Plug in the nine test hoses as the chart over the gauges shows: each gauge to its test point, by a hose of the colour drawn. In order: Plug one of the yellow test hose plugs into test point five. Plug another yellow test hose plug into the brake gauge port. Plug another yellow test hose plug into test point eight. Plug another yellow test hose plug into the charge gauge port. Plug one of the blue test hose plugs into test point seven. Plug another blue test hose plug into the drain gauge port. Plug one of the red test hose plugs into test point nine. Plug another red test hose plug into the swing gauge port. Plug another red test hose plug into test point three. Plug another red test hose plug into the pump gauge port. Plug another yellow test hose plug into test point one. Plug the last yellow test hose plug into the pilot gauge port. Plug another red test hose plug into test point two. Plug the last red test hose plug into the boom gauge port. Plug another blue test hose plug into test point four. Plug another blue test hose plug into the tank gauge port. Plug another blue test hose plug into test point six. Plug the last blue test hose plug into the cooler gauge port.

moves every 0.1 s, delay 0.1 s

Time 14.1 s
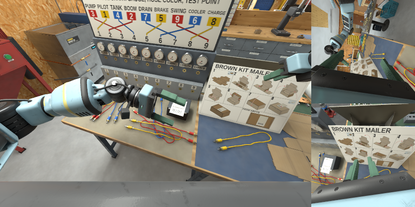C547 R609557341501582557600500499027e640545247 L516567303589521460482598511110e395559296 E500547

L485539472514525524500e525480514
L479536481514524525500e524479513
L474533489513521525500e523480511
L471530497514519525500e521481509
L470524503514517524500e521481508
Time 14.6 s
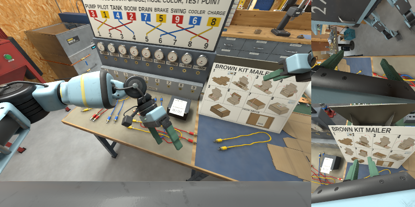C547 R609557341501582557600500499027e640545247 L507588289544566440456575550110e408548304 E500547

L470520508513514523500e520482507
L471514512513512522500e518483505
L472509514513511521500e517484504
L474505515512510520500e516485503
L477502515511508518500e515487502
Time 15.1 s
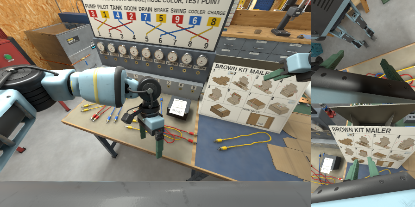C547 R609556341501582558600500499027e640545247 L491598294496589455449537577110e418539307 E500547

L480499515510506516500e513488501
L483498514508505513500e511490501
L486497512507504511500e509492501
L489496510506503509500e508493501
L492497507505503507500e506495500
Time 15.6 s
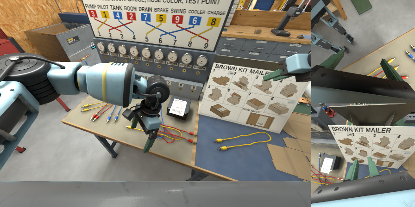C547 R609557341501582557600500499027e640545247 L481598301467590472451509587110e424533307 E500547

L494498505503502505500
L497498503502501503500
hold
hold
hold
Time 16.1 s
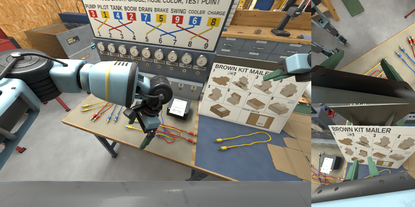C547 R609557341501582558600500499027e640545247 L478597304459588479454500589110e426531307 E500547

hold
B501496497
B502491492
B503486486
B505481482
B506476478
B506472474
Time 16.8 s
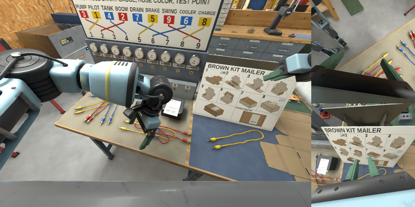C547 R609557341501582558600500499027e640545247 L478597304459589479454500589110e426531308 E500547

B507468471
L501500499 B508466469
B508465468
B508464467
B508464466
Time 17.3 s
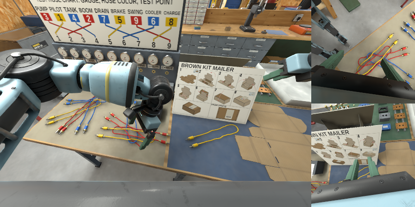C547 R609557341501582558600500499027e640545247 L478597304459588478454500589110e426531307 E500547

B507465467
B507467469
B507469472
B506473475
B505477478
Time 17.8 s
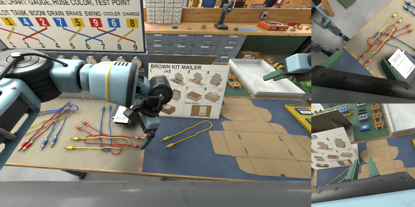C547 R609557341501582558600500499027e640545247 L478597304458588478454500589110e426531307 E500547

B504481482
B504486487
B502491492
hold
hold
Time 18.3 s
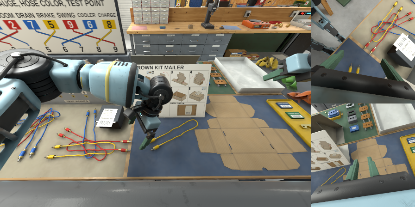C547 R609557341501582558600500499027e639545247 L478597304458588478454500589110e426531307 E500547

hold
hold
hold
hold
hold
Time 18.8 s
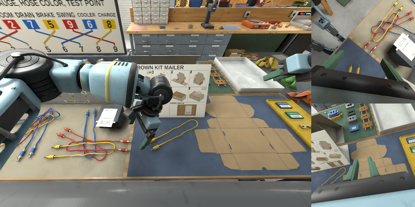C547 R609557341501582558600500499027e640545247 L478597304459588478454500589110e426531307 E500547

hold
L504503500500500501489
L510506500499500502464e515498501
L518511500498499503500e525502502
L525515501498499503460e533508501
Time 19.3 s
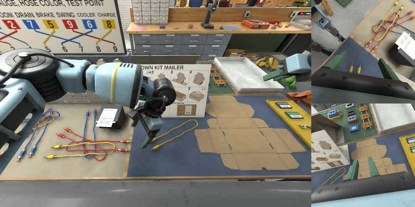C547 R609557341501582558600500499027e640545247 L481599304457587477453500588087e429531308 E500547

L530523500498500504462e543508499
L532527501498500505461e548512496
L526533500498499504500e539522495
L518534500499499502500
L509529500
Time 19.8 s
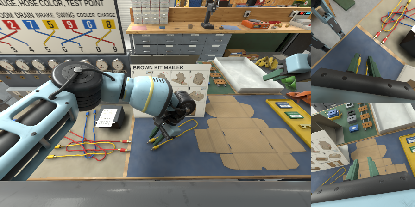C547 R609557341501582558600500499027e639545247 L496613304451583473452500588026e451539306 E500547

L502521500
L500510501
hold
hold
hold
L501506498
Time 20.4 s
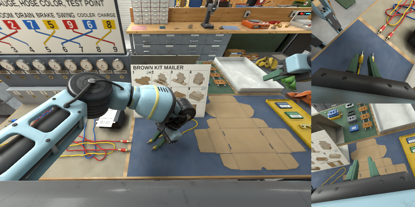C547 R609557341501582558600500499027e640545247 L497621304451583473452500588026e455545305 E500547

L501512497
L501515497
L501515499
L501514499
L501512499
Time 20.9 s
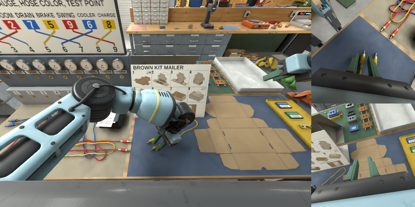C547 R609557341501582558600500499027e640545247 L498627303451583473452500588026e457549305 E500547

L500507500500500500500
hold
hold
L500500500500500500473
hold
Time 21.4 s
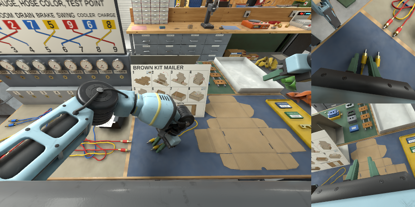C547 R609557341501582558600500499027e640545247 L498630303451583473452500588027e457551304 E500547

hold
hold
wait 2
L499490502500504500500
L497478504500508500500
L495463506500513499500
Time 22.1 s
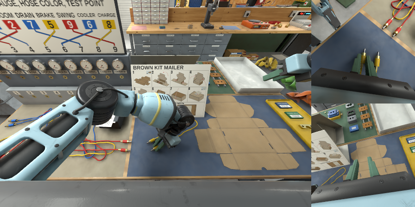C547 R609557341501582557600500499027e640545247 L498628303450582474454500589014e457550304 E500547

L493452509500518499500
L489445514500522499500
L486443518500526500500e487449499
L483444522500528499500e484445496
L480446524499530499500e476451494
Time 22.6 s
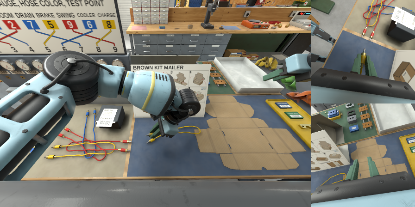C547 R609557341501582558600500499027e640545247 L493602310446584494489500599014e451529306 E500547

L478448527499531499500e468459493
L477449530499532499500
L476451530499532499500
L476450530499532498500
L477450529498532499500
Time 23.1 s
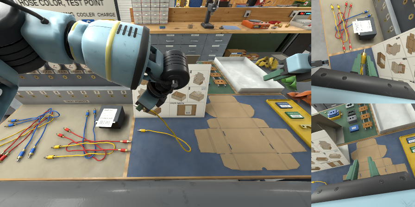C547 R609557341501582558600500499027e640545247 L481573324454586524547500588014e433507301 E500547

L478450528498531499500
L480450526498529499500
L483448523499527499500e465488482
L486447518499524500500e473487482
L489447515499522500500e482487484
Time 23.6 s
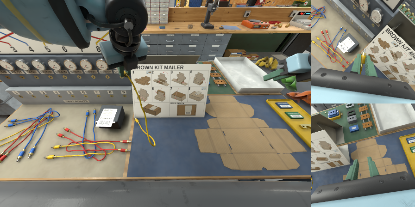C547 R609557341501582558600500499027e640545247 L470545339477588542587500549014e409498293 E500547

L491447512499519500500e488489487
L493448509499517500500
L495447507499515500500
L494449506499514500500
L484465507499513501500
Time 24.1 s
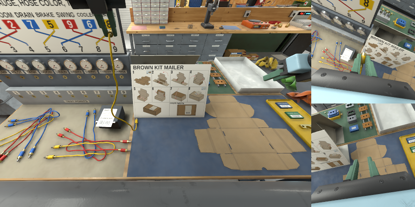C547 R609557341501582558600500499027e640545247 L465516345493588546599500515014e404492286 E500547

L471483509500511500500
L463506510500506500500
L461523509
L462531508e469518492
L463531507
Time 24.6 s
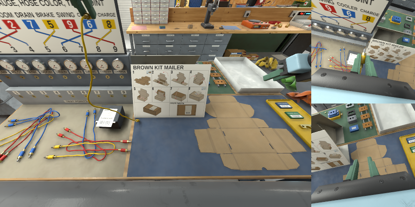C547 R609557341501582558600500499027e640545247 L450511350500589547600500500014e394496283 E500547

L463531507
L463533506499500500500
L462538502
L461544497501500500500
L461547493
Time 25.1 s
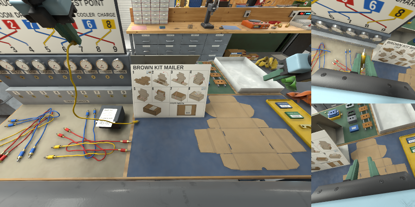C547 R609557341501582558600500499027e640545247 L429530353500589546600500500014e378508278 E500547

L460548491502500500500
L461548492502500500500
L461548493502501500500
L461548494502501500500
L461548496502500500500
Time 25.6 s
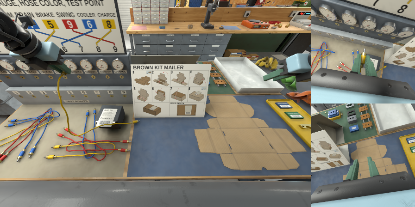C547 R609557341501582558600500499027e640545247 L408556350500587550600500499014e361525263 E500547

L461548499502500500500
L461548502502500500500
L462549505502500500500
L464549508503500500500
L466550514503500500500
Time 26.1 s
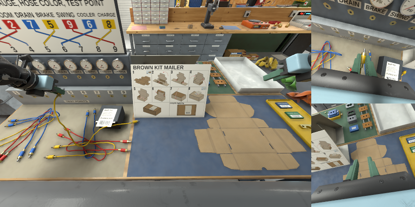C547 R609557341501582558600500499027e640545247 L386582350500585553600500499013e355536251 E500547

L469549520e503507509
L476544525502500500500e507505520
L483537529
L491527525
L497516519
